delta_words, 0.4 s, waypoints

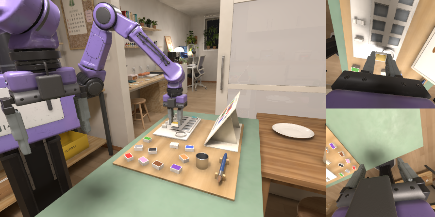R -208 141 299, 0 100 0, -68 0 -73, 94. L 40 300 715, -1 100 -1, 90 0 -44, 31. Base. Camera 371, -2 31 95, 100 5 0

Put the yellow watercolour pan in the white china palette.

R right 0 L right 67 down 2 away 82 tipaway 0 close 7 B500500500
